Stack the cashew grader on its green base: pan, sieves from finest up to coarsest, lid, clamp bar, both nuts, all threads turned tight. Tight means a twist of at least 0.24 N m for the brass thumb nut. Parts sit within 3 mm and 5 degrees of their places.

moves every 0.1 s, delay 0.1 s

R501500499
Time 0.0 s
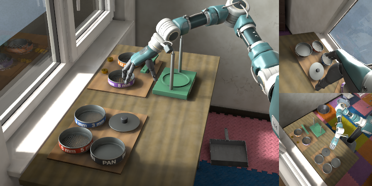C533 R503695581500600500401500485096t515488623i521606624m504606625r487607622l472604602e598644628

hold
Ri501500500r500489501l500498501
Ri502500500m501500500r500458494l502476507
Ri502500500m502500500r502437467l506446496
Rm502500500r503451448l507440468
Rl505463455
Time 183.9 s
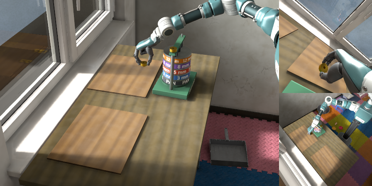C533 R506728679499600500405500530027t515524624i524566625m506565625r490542556l478541551e607650676

hold
hold
R504495500500498500500
R507490502500494500500
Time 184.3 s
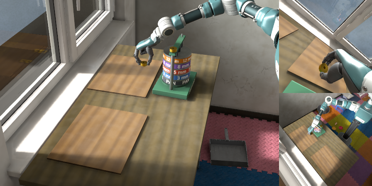C533 R506728679499600500405500530027t514524624i524566625m506565626r490543556l478541551e607650676

R512481505500489500500
R515474508500485500500
R518469511500483500500
R519468513500481500500
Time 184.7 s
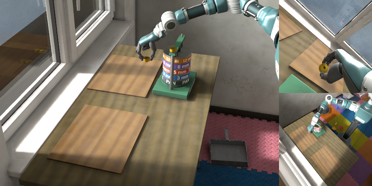C533 R510721681500600500401500516027t514524624i524566625m506566626r490543556l478541551e613648678

R521469514500480500500
R522470515500480500500
R524472514500481500500
R526473514501481500500
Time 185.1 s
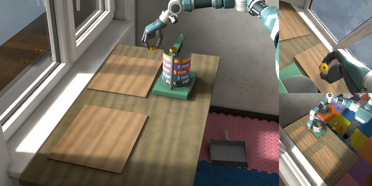C533 R518708687499600499401499489027t514524624i524566625m506566626r490543556l478541551e622648681

R529476513501480499500
R531477512500480499500
R533480510500480500500
R534481510500481500500
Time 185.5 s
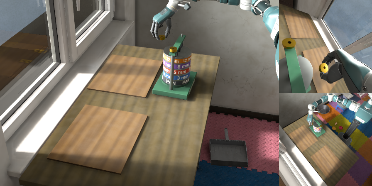C533 R529698693500600500408500462027t514524624i524566625m506566626r490543556l478541551e629648682

R534482510500481499500
R534482510500481499500t502522495
R534484509500481499500
R532487509500483500500
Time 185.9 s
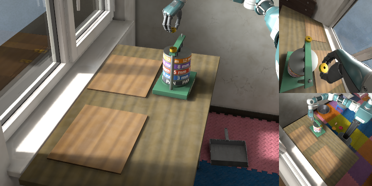C533 R543690698499600500422499438027t514524624i524566625m506565626r490543556l478541551e634648683

R524491506500487500500
R516495504501492499500
R508498501501496499500
hold
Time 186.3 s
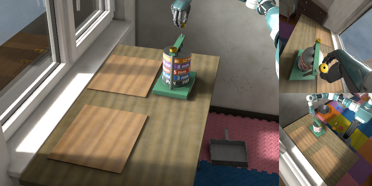C533 R553686702499600500435499424027t514524625i524566625m506565626r490543556l478541551e637648683

Rt503522494m500489496
hold
hold
hold
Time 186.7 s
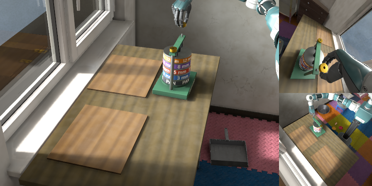C533 R554686702500600500436500423027t515523625i524566625m506565626r490543556l478541551e636648683

R500510498
R500519498499500500500
R501521498
R501516499
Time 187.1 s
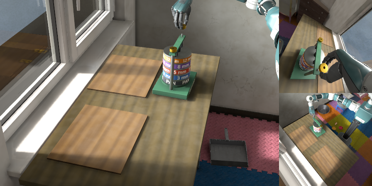C533 R554689702500600500436500423027t515523625i524566625m506565626r490543556l478541551e637648683

R501510498
R501507498
R501506498
R501506499
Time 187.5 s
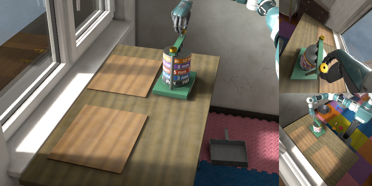C533 R554694701500600499436499423027t515523625i524566625m506565626r490543556l478541551e637649683

hold
hold
hold
hold
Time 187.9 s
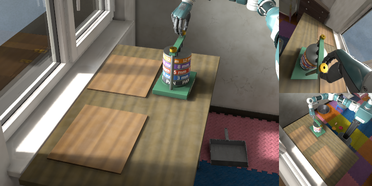C533 R554696702500600499436499423027t515523625i524566625m506565626r490543556l478541551e637649683

hold
hold
R500499499
hold
hold
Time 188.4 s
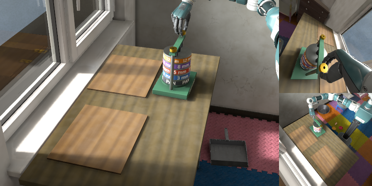C533 R554696702500600499436499423027t515523625i524566625m506565626r490543556l478541551e637649683

hold
R501504499t501525492i498487496
R501507499500502500500t502527491m499488495
R501505499500513500500i498486496
R500502499501527500500
